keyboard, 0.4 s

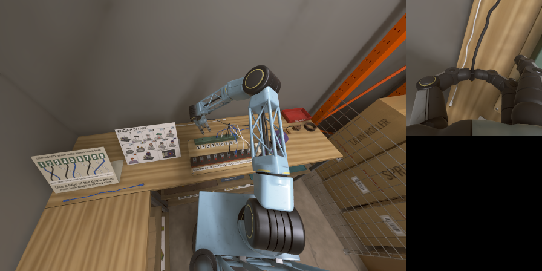R -11 873 807, 16 86 49, 41 39 -83, 5, tips 0 -19 159, 30 95 176, 0 9 161, -30 95 176. Base. Head 3 53. Camera 1004, 0 80 60, 100 0 0

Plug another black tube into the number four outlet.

> d7 r12 s34 i10 q7 l23 x5
